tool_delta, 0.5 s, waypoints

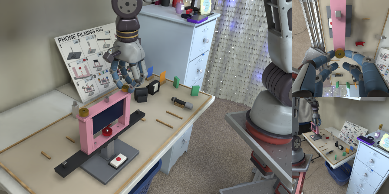R -25 360 657, 6 99 9, -81 0 58, 21, tips 18 -20 146, 18 18 146, -18 13 146, -18 -13 146. Base. Camera 1429, 4 52 85, 100 -7 0

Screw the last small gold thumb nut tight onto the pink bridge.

R500499501501500506482t500527488i500465481m500470483r500530483 B500500500
